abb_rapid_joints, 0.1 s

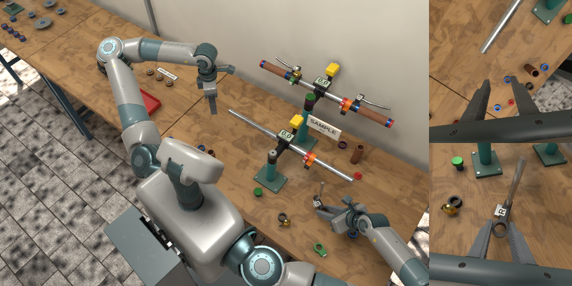R joints 97 68 -121 128 -84 33 -25, 463 -206 57, 12 62 -78, 97 -25 -6, 33. L joints 132 66 -115 129 -69 91 22, 429 345 258, 1 0 -100, -61 -79 0, 44. Torso joints 714. Base. Camera -110 -372 1279, 34 47 -82, 73 -68 -9
T_ROB_R: MoveAbsJ [97.0,68.2,-120.9,128.5,-83.8,33.2,-25.4], vmax, fine, tool0;
T_ROB_R: g_MoveTo 33.3;
T_ROB_L: MoveAbsJ [131.8,66.4,-114.9,129.5,-69.3,90.5,21.9], vmax, fine, tool0;
T_ROB_L: g_MoveTo 43.9;
Set_torso [713.9];
Set_base [0.0,0.0,0.0];

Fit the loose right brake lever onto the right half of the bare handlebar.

T_ROB_R: MoveAbsJ [93.9,72.5,-115.2,123.8,-59.7,36.5,-43.7], vmax, fine, tool0;
T_ROB_R: g_MoveTo 0.3;
